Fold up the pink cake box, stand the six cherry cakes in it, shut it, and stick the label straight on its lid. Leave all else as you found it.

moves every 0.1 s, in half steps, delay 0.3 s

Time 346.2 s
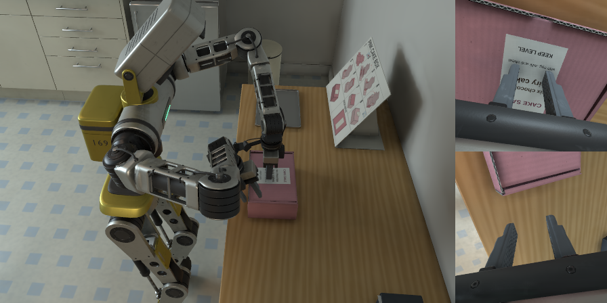C543 R519751463543591500591457500040e496673397 L534766502500600500505500600032e517675563

L482480500
L474484501
L467500502
L474514501
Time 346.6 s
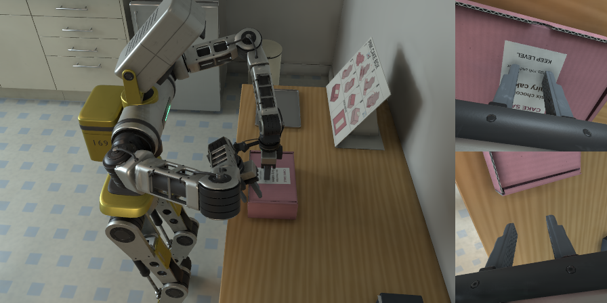C543 R519751463542591500591458500040e497673397 L533766502500600500505500600032e517675563

L484520500e502502493
L493514501
L500500500
L501468504
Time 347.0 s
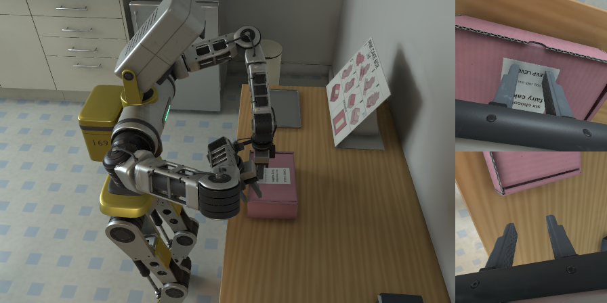C543 R519751463543591500591457500040e497673397 L527766502500600500505500600032e517674564

L504436510500500500508
L506430529
L511440546498500501510
L514448559e469474559
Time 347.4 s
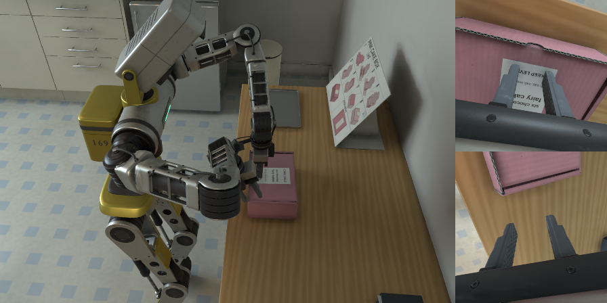C543 R519751463542591500591458500040e496673397 L527762503500600500505500600033e516672564

L515452566501500502510
L515454569
L514458565
L510474539
